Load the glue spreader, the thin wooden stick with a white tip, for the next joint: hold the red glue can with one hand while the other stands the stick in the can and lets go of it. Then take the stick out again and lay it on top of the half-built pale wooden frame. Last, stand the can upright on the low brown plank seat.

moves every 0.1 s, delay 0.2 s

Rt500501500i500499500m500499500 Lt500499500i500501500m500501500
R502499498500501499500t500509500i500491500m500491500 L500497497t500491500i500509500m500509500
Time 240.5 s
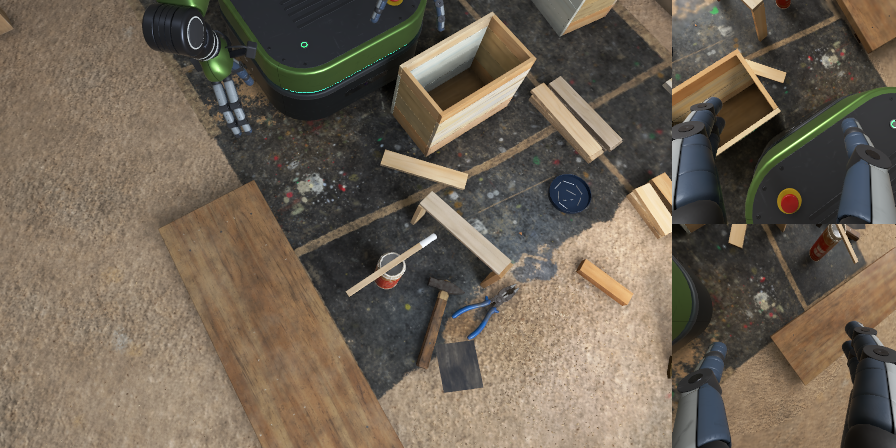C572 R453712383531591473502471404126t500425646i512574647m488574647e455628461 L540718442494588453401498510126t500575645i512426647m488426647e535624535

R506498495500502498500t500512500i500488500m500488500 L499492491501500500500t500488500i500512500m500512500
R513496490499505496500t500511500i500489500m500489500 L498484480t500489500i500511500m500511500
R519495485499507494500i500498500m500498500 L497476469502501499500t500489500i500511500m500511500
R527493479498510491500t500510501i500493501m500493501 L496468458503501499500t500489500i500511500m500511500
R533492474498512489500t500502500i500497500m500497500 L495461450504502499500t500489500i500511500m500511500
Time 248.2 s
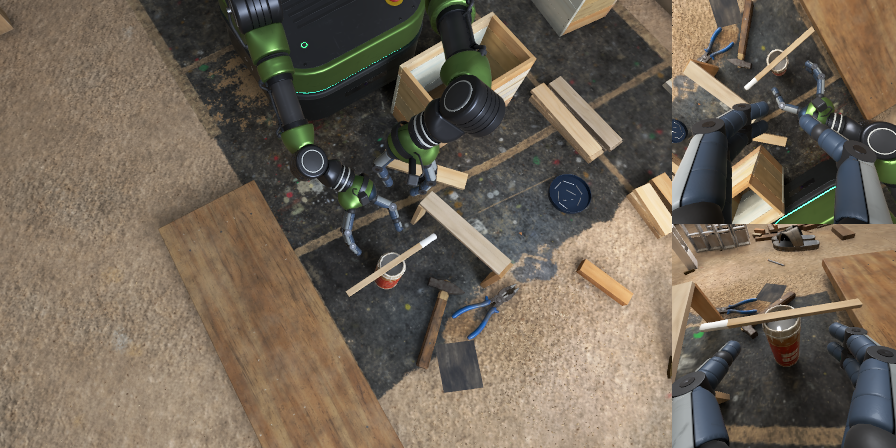C572 R524767328542550424413500451097t500442645i512556647m488556647e458699433 L531713339496598479402500518033t500526645i512476647m488476647e548664434

R500526500e500530501 L500526501e500529499
R500522500e499530503 L500522501e500528499
R500517500e499524502 L500518501e500523499
R500512501e499517502 L500512501e500516499
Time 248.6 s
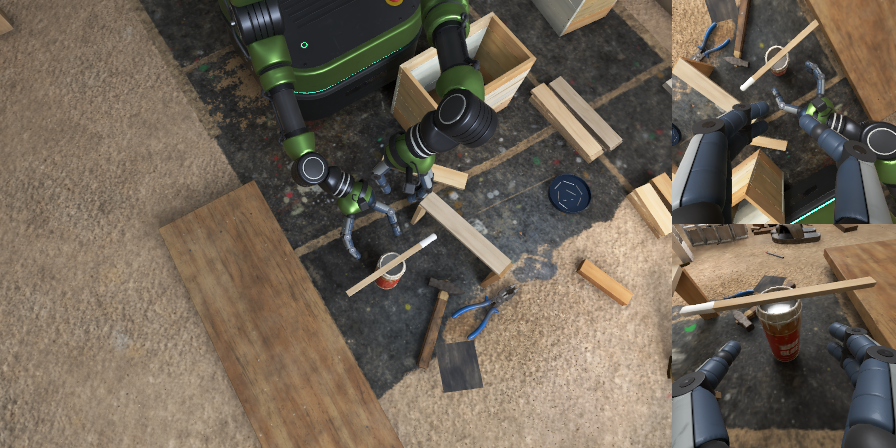C572 R524776328542550424413500451097t500442645i512556647m488556647e457708433 L531722339496598479402500518033t500526645i512476647m488476647e548673434

hold
hold
hold
hold
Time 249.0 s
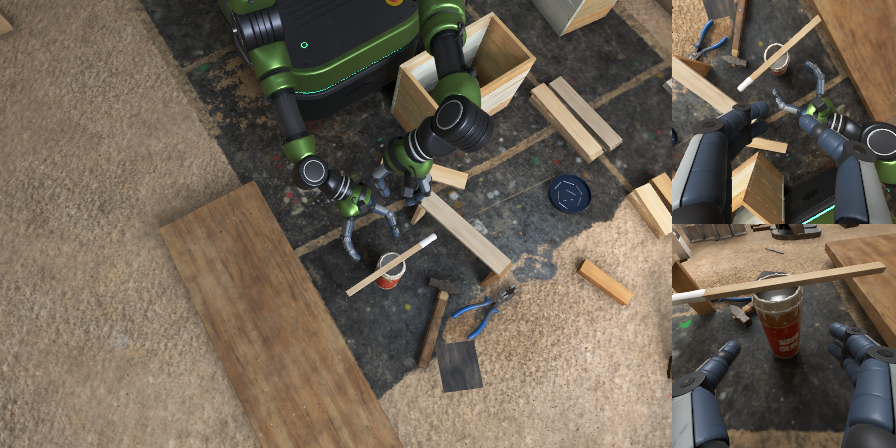C572 R524779328542550424413500451097t500442645i512556647m488556647e457712434 L531725339496598479402500518033t500526645i512476647m488476647e548678434

R503503495
R506507490
R512513482 L500500500
R516517475
R519520471
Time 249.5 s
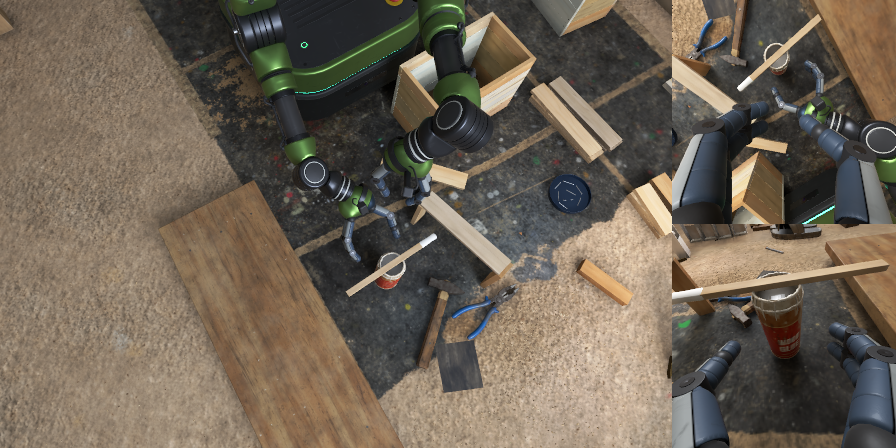C572 R525780327542550424413500451097t500442645i512556647m488556647e459712430 L531725340496598479402500518033t500526645i512476647m488476647e548678434

R519520470
R516517474
R512513480
R507507488500500501500
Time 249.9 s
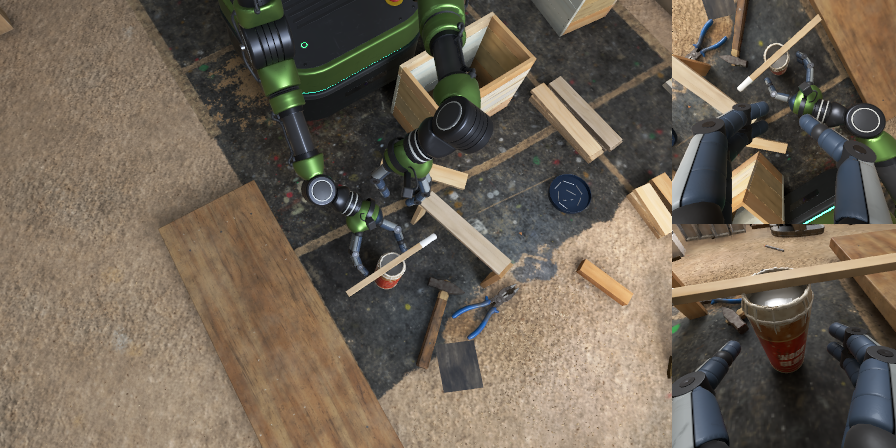C572 R530787318542549424413500451097t500442645i512556647m488556647e466706413 L531725339496598479402500518033t500526645i512476647m488476647e548678434

R503503494
hold
hold
hold
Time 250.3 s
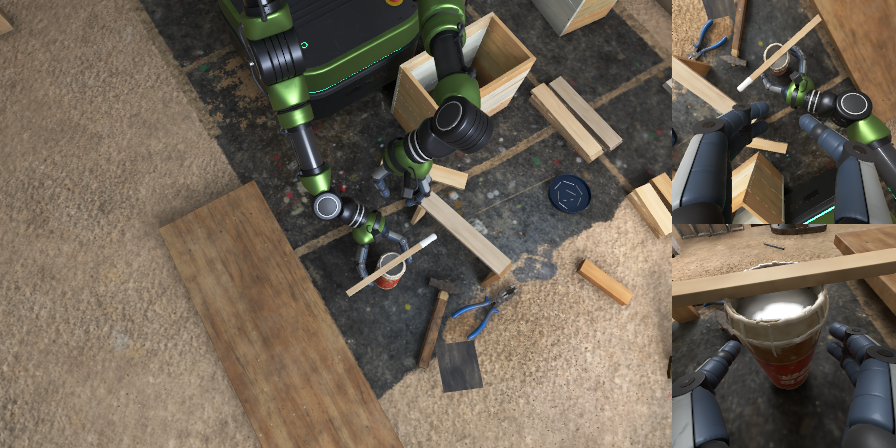C572 R533789314542549424413500451097t500442645i512556647m488556647e470701405 L531725339496598479402500518033t500526645i512476647m488476647e548678434

hold
Rt500505500i500496500m500496500
hold
Rt500505500i500496500m500496500
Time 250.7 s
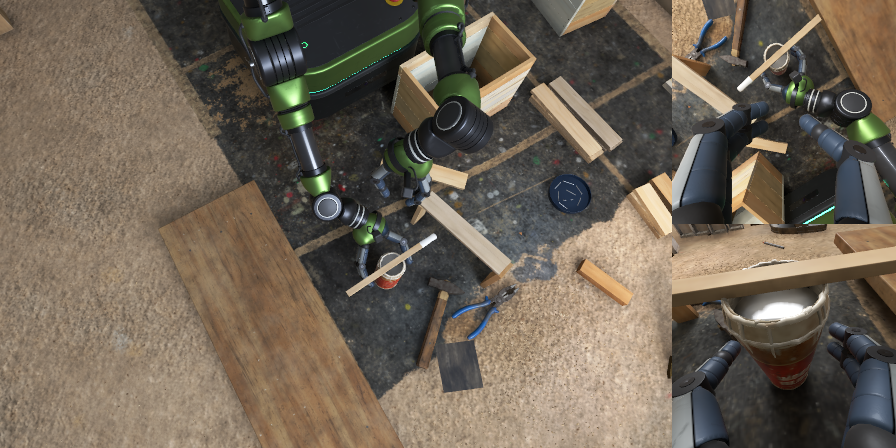C572 R533789314542550424413500451096t500443645i512556647m488556647e470701405 L531725339496598479402500518033t500526645i512476647m488476647e548678434

Rt500505500i500496500m500496500
Rt500505500i500495500m500495500
Rt500505500
Rt500505500i500495500m500495500
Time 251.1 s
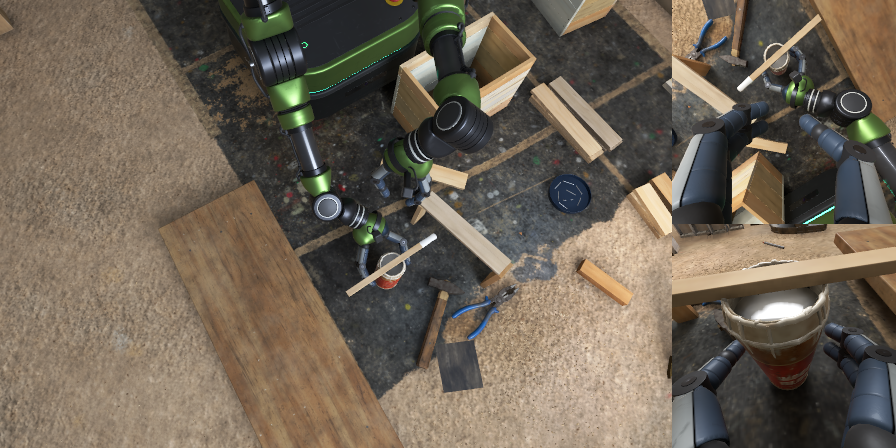C572 R533789314542550424413500451084t500450645i512551647m488551647e470701405 L531725339496598479402500518033t500526645i512476647m488476647e548678434

Rt500505500i500495500m500495500
Rt500505500i500495500m500495500
Rt500505500i500495500m500495500
Rt500505500i500495500m500495500
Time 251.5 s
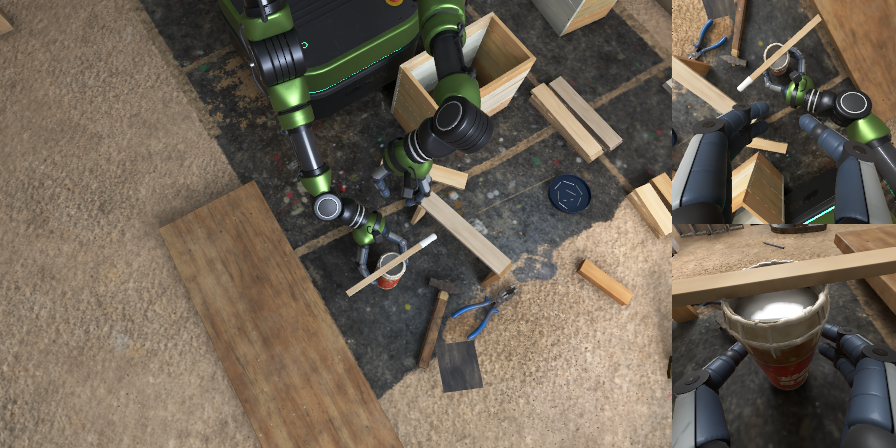C572 R533789314542550424413500451073t500455645i512545647m488545647e470701405 L531725339496598479402500518033t500526645i512476647m488476647e548678434

Rt500505500i500495500m500495500
Rt500505500i500495500m500495500
Rt500500501i500495500m500495500
Rt500499500i500495500m500495500
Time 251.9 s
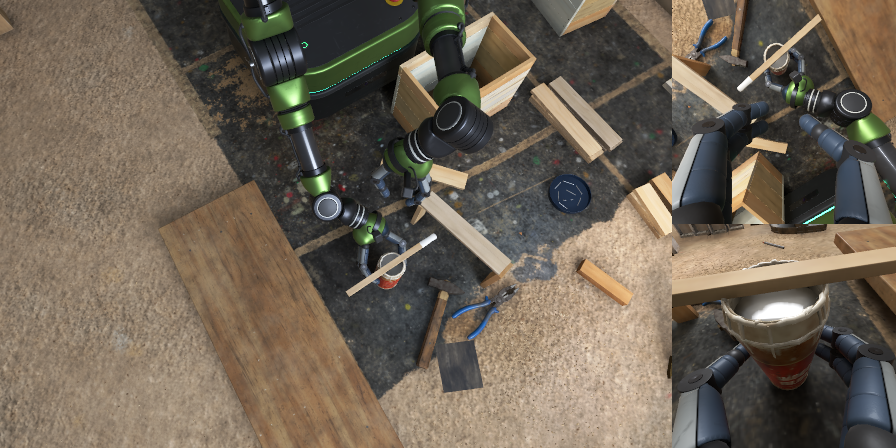C572 R533789314542550424413500451063t500460645i512539647m488540647e470701404 L531725339496598479402500518033t500526645i512476647m488476647e548678434

Ri500495500m500500499
Rt500507499m500496499
Rt500521496i500487498m500486498
Rt500533490i500477494m500476495
Rt500535489i500473493m500472494
R500497500t500535489i500471492m500470493
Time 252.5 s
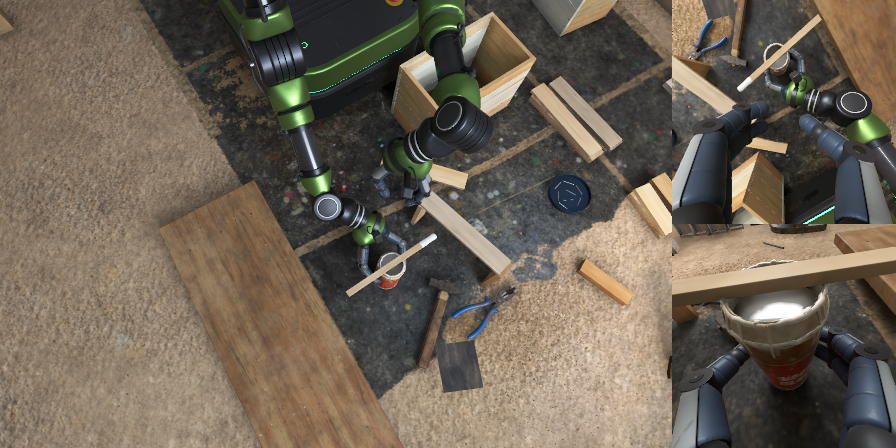C572 R533789314542550424413500451058t500462645i512536647m488538646e470701404 L531725339496598479402500518033t500526645i512476647m488476647e548678434

R500490500
R500481501500499500500
R500468507499496499500
R500459516499492500500
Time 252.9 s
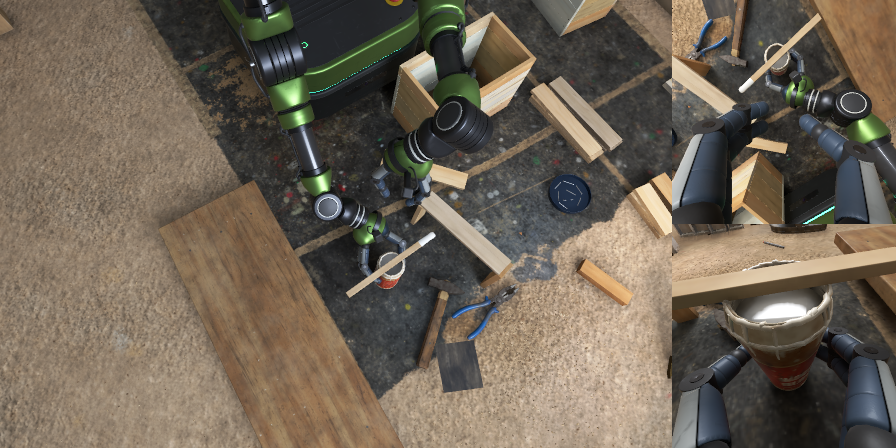C572 R533789314542550424413500451056t500463645i512536647m488538646e470701405 L531725339496598479402500518033t500526645i512476647m488476647e548678434

R499459527499487500500
R499464536500483500500
R499470541500480500500
R500474543500478500500
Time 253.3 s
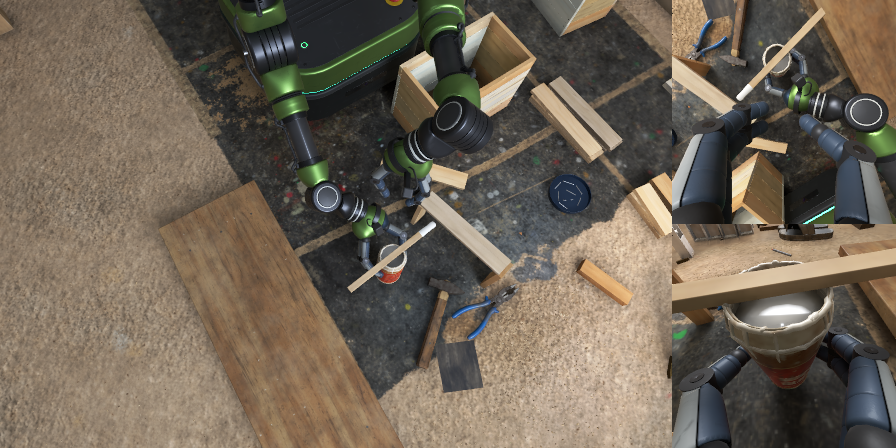C572 R533778319548550428417500444056t500463645i512536647m488538646e462709421 L531725339496598479402500518033t500526645i512476647m488476647e548678434

R500476544499478500500
R501476544499477500500
R501477544499477499500
R501476544500477499500
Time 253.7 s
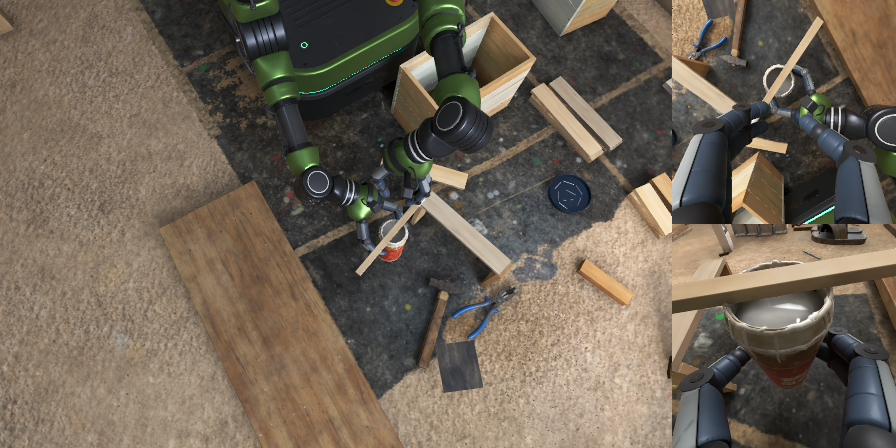C572 R533772330561550439429500429056t500463645i512536647m488538646e459711428 L531725339496598479402500518033t500526645i512476647m488476647e548678434

R501477543500477499500
R501477543500478500500
R502478541499478500500
R502479539500480500500
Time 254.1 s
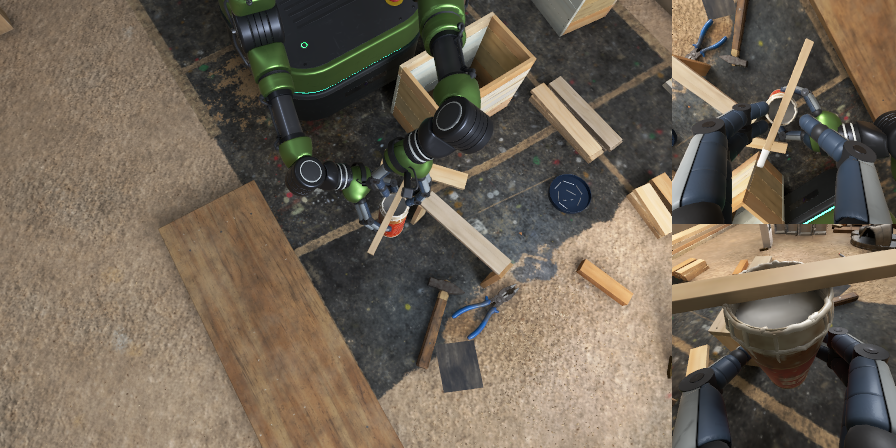C572 R533765344574550455448500415056t500463645i512536647m488538646e457712433 L531725339496598479402500518033t500526645i512476647m488476647e548678434

R502482532500483499500
R502486524500487499500
R501490515500491499500
hold
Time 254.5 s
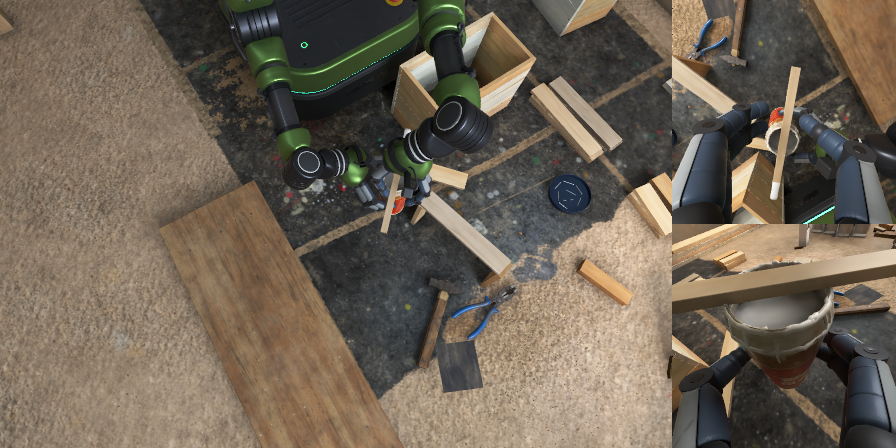C572 R533759357582550472468500405056t500463645i512536647m488538646e456713437 L531725339496598479402500518033t500526645i512476647m488476647e548678434

hold
hold
R500498501
hold
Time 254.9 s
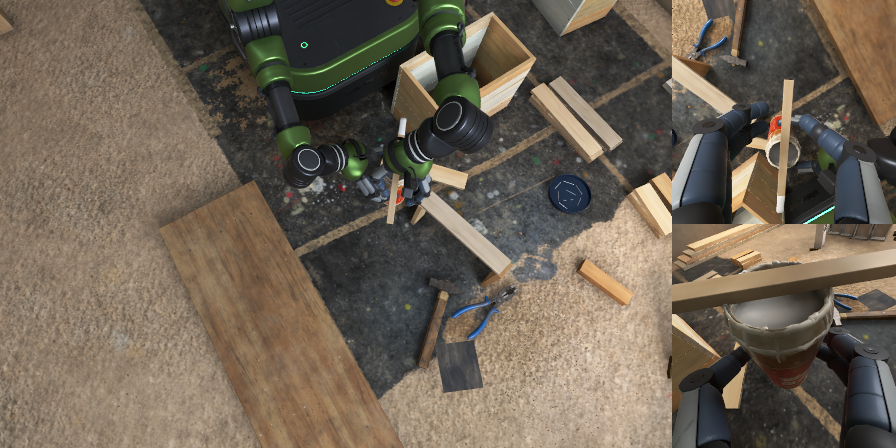C572 R534758360584550477474500403056t500463645i512536647m488538646e456713436 L531725339496598479402500518033t500526645i512476647m488476647e548678434

L500500501
L499506501500499500500
L498514502500498500500
L497523501
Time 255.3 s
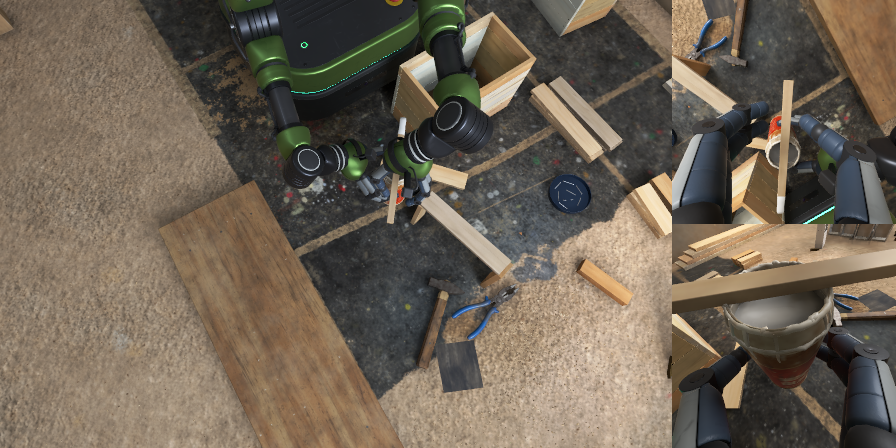C572 R534758360584550477474500403056t500463645i512536647m488538646e456713436 L531725339496598479402500518033t500526645i512476647m488476647e548678434

L497529500500498500500
L498529498
L498525497
L499516498499499500500
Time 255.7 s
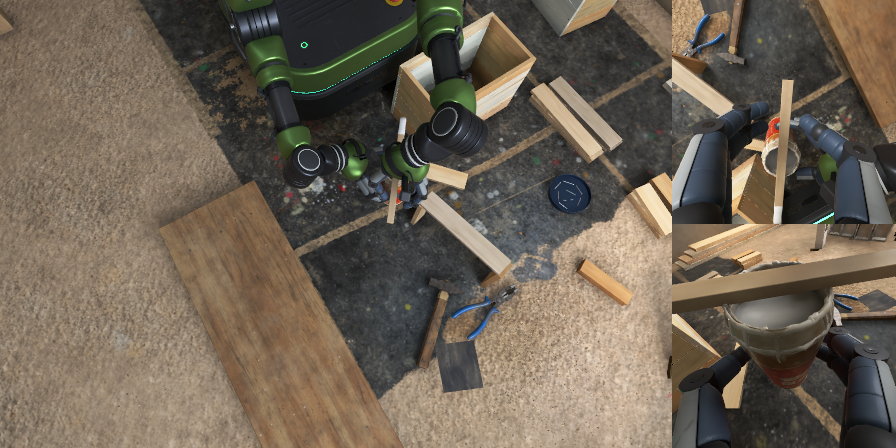C572 R534758360584550477474500403056t500463645i512536647m488538646e456713436 L530732339497598480401500516033t500526645i512476647m488476647e547678434

hold
L500503500
hold
hold
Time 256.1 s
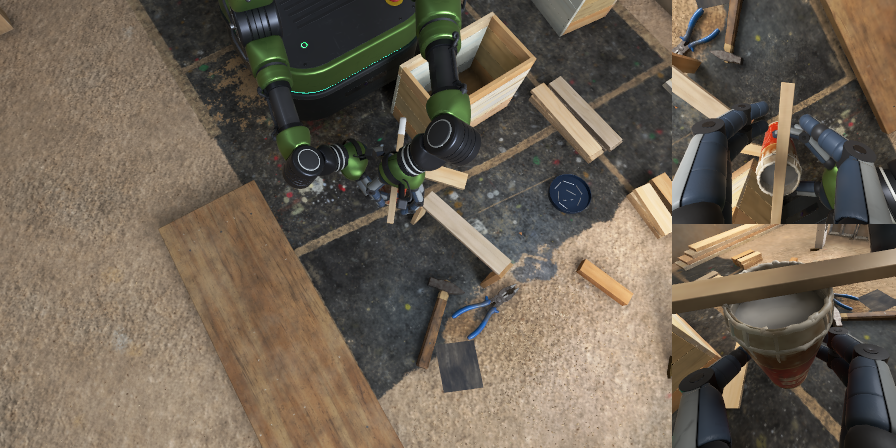C572 R534758360584550477474500403056t500463645i512536647m488538646e456713436 L530738339497598479401500515033t500526645i512476647m488476647e547677434

hold
Lt500496500i500505500m500505500
Lt500495500
Lt500495500i500505500m500505500
Lt500495500i500505500m500505500
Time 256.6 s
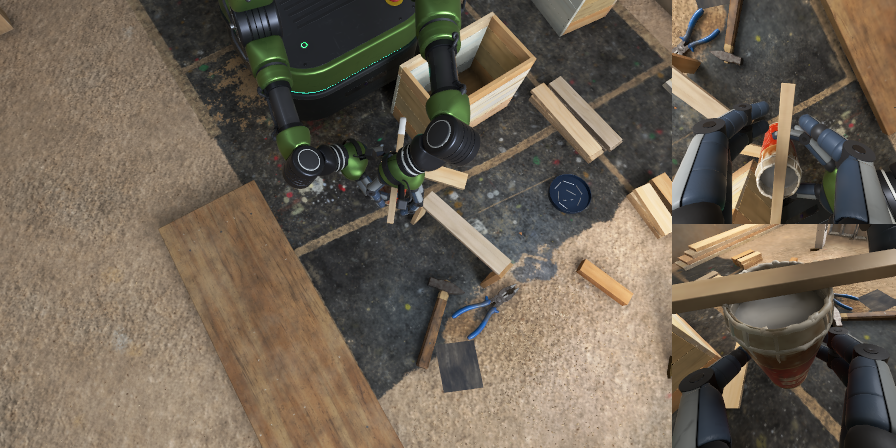C572 R534758360584550477474500403056t500463645i512536647m488538646e456713436 L530738338497598479401500515028t500523645i512479647m488479647e547678434

Lt500495500i500505500m500505500
Lt500495500i500505500m500505500
Lt500495500i500505500m500505500
Lt500495500i500505500m500505500
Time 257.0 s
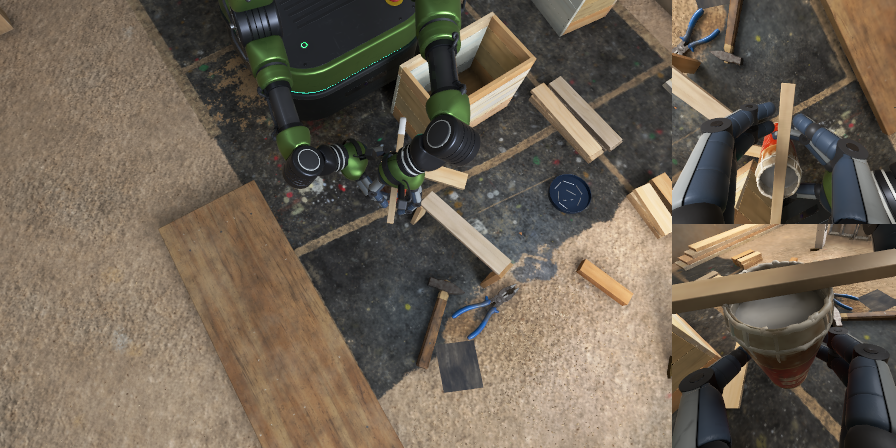C572 R534758360584550477474500403056t500463645i512536647m488538646e456713436 L530738338497598479401500515016t500517645i512484647m488484647e547678434

Lt500498500i500506500m500506500
Rt500533490i500470491m500470492 Lt500497499i500503499m500503499
Lt500492496i500506497m500506497
Lt500487494i500508496m500508496
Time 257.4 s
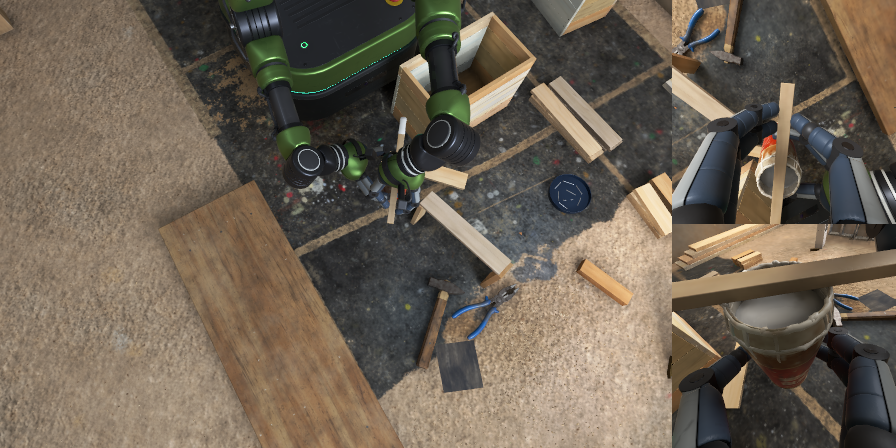C572 R534758360584550477474500403056t500463645i512536647m488538646e456713436 L530738338497598479401500515012t500516646i512487648m488487648e547678434

L500497501t500487494i500509496m500509496
L500491500i500510496m500510496
L500481501i500511496
L501466501498500501500t500489496m500511496
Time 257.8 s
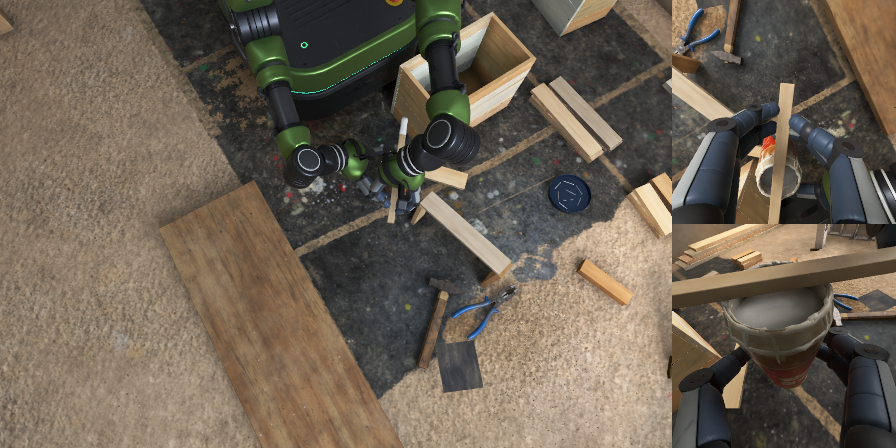C572 R534758360584550477474500403056t500463645i512536647m488538646e456713436 L530738339497598479401500515009t500513644i512487647m488487647e547678434

L501453503496501502500
L501449506490503504500
L501450510484504506500
L502453513479505508500
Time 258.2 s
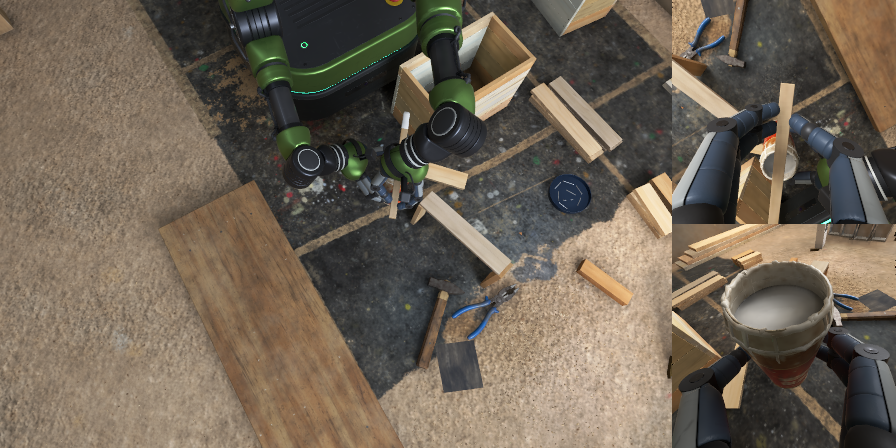C572 R534758360584550477474500403056t500463645i512536647m488538646e456713436 L530726339495597475401499516009t500514645i512487647m488487647e547680436

L502455514476506509500
L502456514475506509500
L502458514474506509500
L502460514474506510500
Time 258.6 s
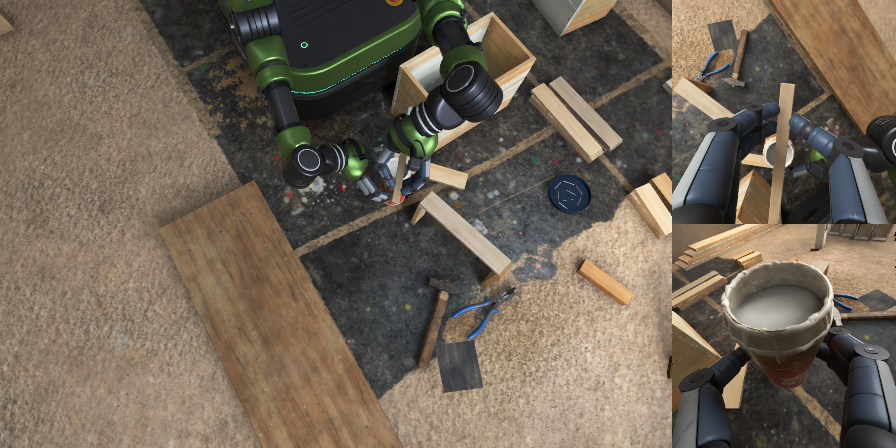C572 R534758360584550477474500403056t500463645i512536647m488538646e456713436 L531712342486588454403496522009t500514645i512487647m488487647e550690445

L503462514474506510500
L503465513475506510500
L502467513475506510500
L502470513475506510500
